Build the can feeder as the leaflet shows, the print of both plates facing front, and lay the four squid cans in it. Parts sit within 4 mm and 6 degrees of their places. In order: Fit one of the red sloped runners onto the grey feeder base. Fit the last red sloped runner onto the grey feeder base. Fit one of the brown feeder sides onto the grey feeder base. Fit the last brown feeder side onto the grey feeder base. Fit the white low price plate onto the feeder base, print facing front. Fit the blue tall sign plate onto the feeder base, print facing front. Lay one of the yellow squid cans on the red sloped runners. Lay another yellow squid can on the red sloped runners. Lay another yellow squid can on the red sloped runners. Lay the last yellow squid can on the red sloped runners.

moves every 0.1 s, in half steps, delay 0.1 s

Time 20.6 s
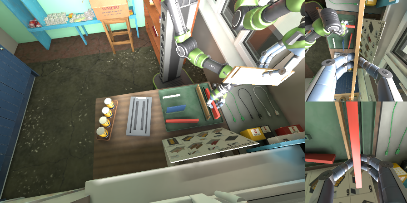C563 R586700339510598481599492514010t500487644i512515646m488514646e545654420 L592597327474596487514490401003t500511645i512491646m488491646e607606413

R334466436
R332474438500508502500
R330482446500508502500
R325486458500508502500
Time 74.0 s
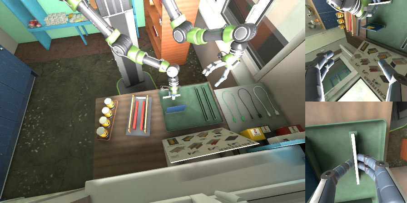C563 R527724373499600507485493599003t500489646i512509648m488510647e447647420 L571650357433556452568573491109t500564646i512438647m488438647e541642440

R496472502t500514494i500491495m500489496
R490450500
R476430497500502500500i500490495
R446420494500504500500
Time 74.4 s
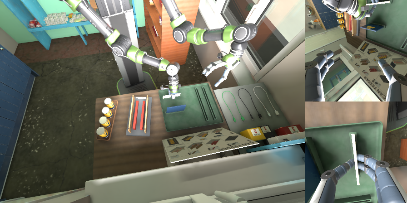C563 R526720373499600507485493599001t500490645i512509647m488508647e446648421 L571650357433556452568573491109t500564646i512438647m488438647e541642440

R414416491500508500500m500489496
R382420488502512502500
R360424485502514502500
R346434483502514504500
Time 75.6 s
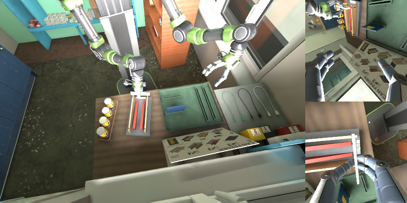C563 R470699366498600509504491600001t500490645i512508646m488508647e408666431 L571650357433556452568573491109t500564646i512438647m488438647e541642440

R494512500
hold
hold
hold
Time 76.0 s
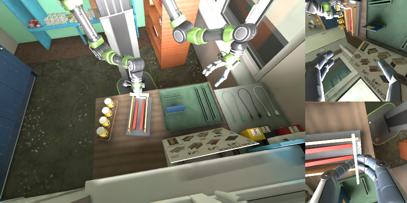C563 R469701366498600509504492600001t500490645i512508646m488508647e406667432 L571650357433556452568573491109t500564646i512438647m488438647e541642440

R498504502
R500510502
R500514502
R498514502
R498514502
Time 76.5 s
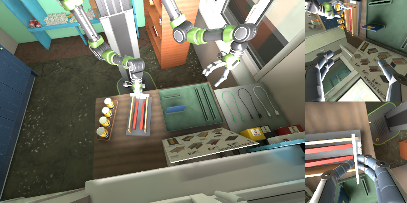C563 R469702366498600508504492600001t500490645i512508646m488508647e406667432 L571650357433556452568573491109t500564646i512438647m488438647e541642440

R496516502
R496516502500500498500
R496516502500500496500
hold
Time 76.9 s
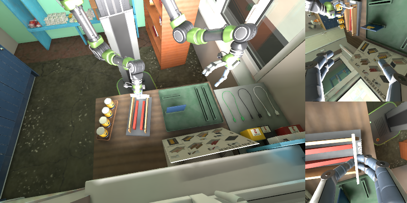C563 R469705366498600509504492600001t500490645i512508646m488508647e406667432 L571650357433556452568573491109t500564646i512438647m488438647e541642440

hold
hold
hold
R496510500500500498500
R496520500
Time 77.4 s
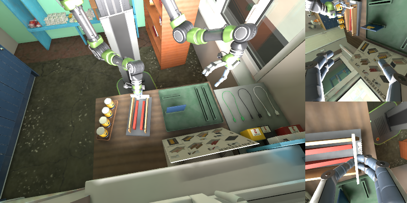C563 R469706366499600509504491600001t500490645i512508646m488508647e405667433 L571650357433556452568573491109t500564646i512438647m488438647e541642440

R496534500
R498538502498500498500
R498536502
R498530502
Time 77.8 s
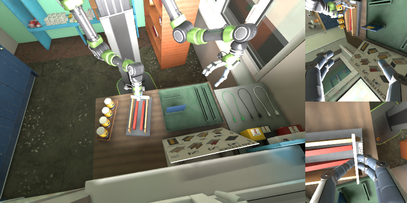C563 R469710366500600509504491600001t500490645i512508646m488508647e404667433 L571650357433556452568573491109t500564646i512438647m488438647e541642440

R496522502
R498514500
hold
R498502500
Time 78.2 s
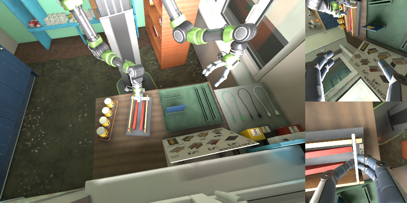C563 R469715366500600508504492600001t500490645i512508646m488508647e403668434 L571650357433556452568573491109t500564646i512438647m488438647e541642440

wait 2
Rt500506497i500495498m500494497
R498498502t500500501i500499500m500499500
Rt500498500i500501500m500501500
Rt500497500i500503500m500503500
Rt500497500i500504500m500504500
R498496500t500492500i500508500m500509500
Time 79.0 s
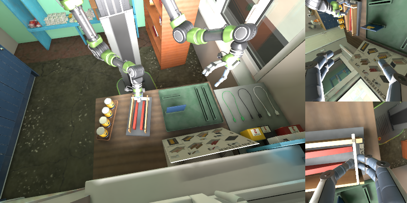C563 R469716366500600508504492600005t500488646i512510647m488510647e403668434 L571650357433556452568573491109t500564646i512438647m488438647e541642440

R496484502t500488500i500513500m500514500
R500466500
R510444496500498498500
R530428489500496496500t500497500m500503500
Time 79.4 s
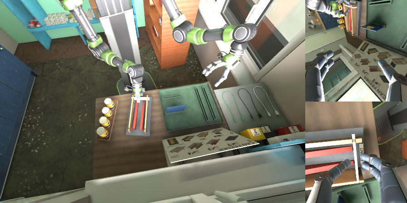C563 R469714366500600508504492600027t500477646i512521647m488522647e403668434 L571650357433556452568573491109t500564646i512438647m488438647e541642440

R567422474500494494500
R603426461500490490500
R636436448500488486500
R652446443501486484500
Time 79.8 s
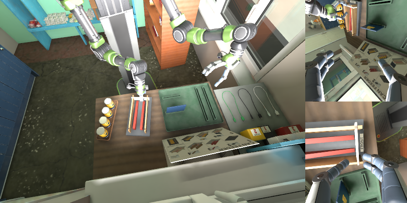C563 R478702362503600508501492600033t500475646i512524647m488525647e411665428 L571650357433556452568573491109t500564646i512438647m488438647e541642440

R660458439501486484500
R662468439499486484500
R662482441499486482500
R654496445499486482500
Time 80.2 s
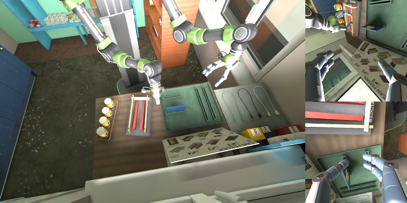C563 R505695353510599509492491599033t500474646i512524647m488525647e429656416 L571650357433556452568573491109t500564646i512438647m488438647e541642440

R626514454501488484500
R591528467500490488500
R553534482
R524534493
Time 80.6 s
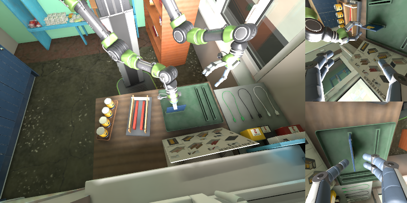C563 R526695345517598511485492598033t500474646i512524647m488525647e444643406 L571650357433556452568573491109t500564646i512438647m488438647e541642440

R504524498
R498514500
hold
hold
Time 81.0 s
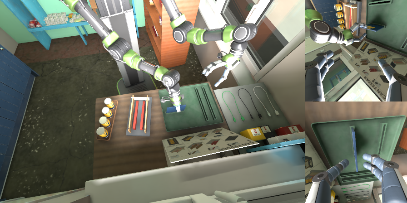C563 R531700343519598511483492598033t500474646i512524647m488525647e447641405 L571650357433556452568573491109t500564646i512438647m488438647e541643440

hold
R496510502t500504500i500495500m500495500
R496524504t500505500m500494500
R496538504t500505500i500494500m500494500
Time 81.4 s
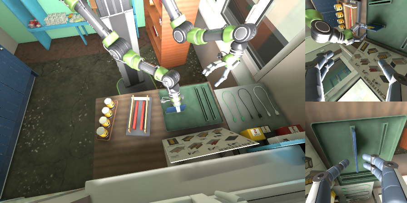C563 R531701343519598511483492598029t500476646i512522647m488523647e447641405 L571650357433556452568573491109t500564646i512438647m488438647e541642440

R496546504t500505500i500494500m500494500
R496544502t500505500i500494500m500494500
R496538502t500505500i500494500m500494500
R496526500t500505500i500494500m500494500
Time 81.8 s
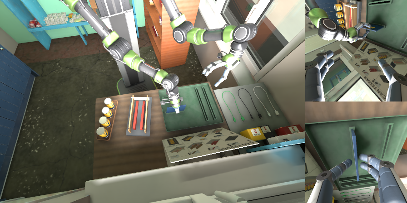C563 R531708344519598511483492598017t500482646i512516647m488516647e447640405 L571650357433556452568573491109t500564646i512438647m488438647e541642440

R498514500t500505500i500494500m500494500
Rt500505500i500494500m500494500
R498500502t500505500i500494500m500493500
Rt500503500i500494500
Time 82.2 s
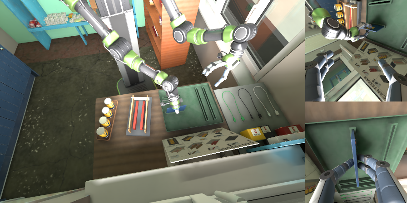C563 R531712343519598511483492598005t500488646i512510647m488510647e448639404 L571650357433556452568573491109t500564646i512438647m488438647e541642440

Rt500505498i500496498m500496498
Rt500510495i500493496m500493496
R496498502t500514493i500491495m500491495
R496486502m500490495
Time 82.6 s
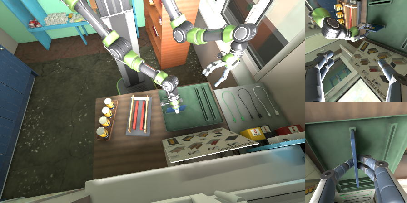C563 R531712344519598511483492598001t500489645i512508647m488508647e448639404 L571650357433556452568573491109t500564646i512438647m488438647e541642440

R494472500i500489495m500489495
R488448496
R476432489500502500500
R445420474500504500500
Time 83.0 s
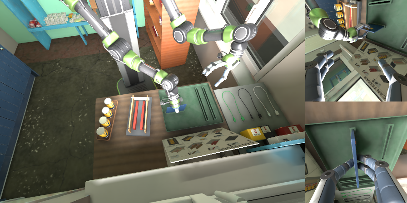C563 R530707343519598511483492598001t500490645i512508647m488508647e447641405 L571650357433556452568573491109t500564646i512438647m488438647e541642440

R413420457500508500500
R386424442500510502500
R370432434500510502500
R362440429502512502500
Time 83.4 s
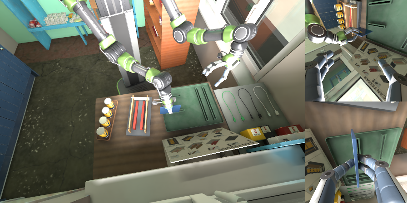C563 R517695336519598510487493599001t500490645i512508647m488508647e439646404 L571650357433556452568573491109t500564646i512438647m488438647e541643440

R356448427502512502500
R356454427502512502500
R354462425502512502500
R358472427500512502500
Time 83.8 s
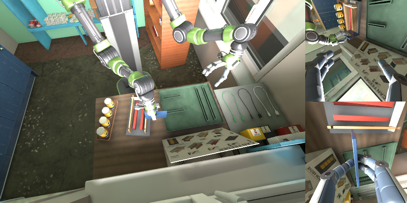C563 R494686323519598509494492599001t500490645i512508647m488508647e429650401 L571650357433556452568573491109t500564646i512438647m488438647e541642440

R362482429500512502500
R380500440500510504500
R404512451500508502500
R439522470500506502500
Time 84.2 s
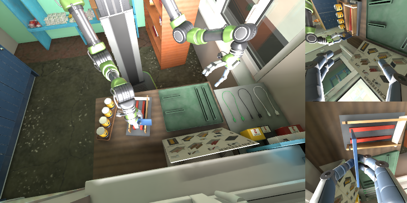C563 R472684311519598508501491600001t500490645i512508647m488508647e420651397 L571650357433556452568573491109t500564646i512438647m488438647e541642440

R466524485
R486518496
R494510500
hold
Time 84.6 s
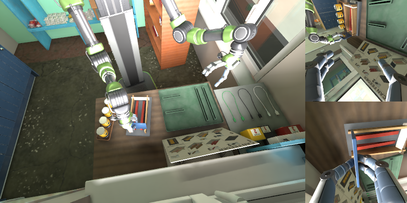C563 R467688308518598508503491600001t500490645i512508647m488508647e417652396 L571650357433556452568573491109t500564646i512438647m488438647e541642440

hold
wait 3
R498502504502498500500
R498508504
R498512504
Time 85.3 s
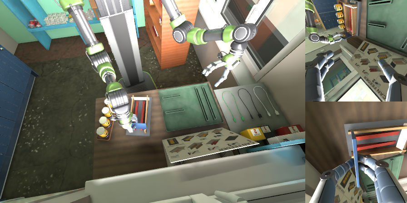C563 R467688308518598508503491600001t500490645i512508647m488508647e417652396 L571650357433556452568573491109t500564646i512438647m488438647e541642440

R498512502
R498512502
R498512502
R496514502500500498500
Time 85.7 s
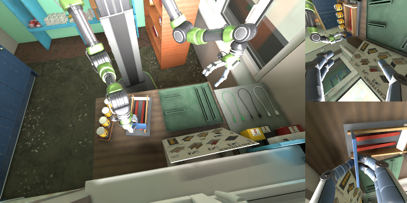C563 R467691309518598509502490600001t500490645i512508647m488508647e417652396 L571650357433556452568573491109t500564646i512438647m488438647e541642440

R494514502500500496500
R494510502
R496506502
hold
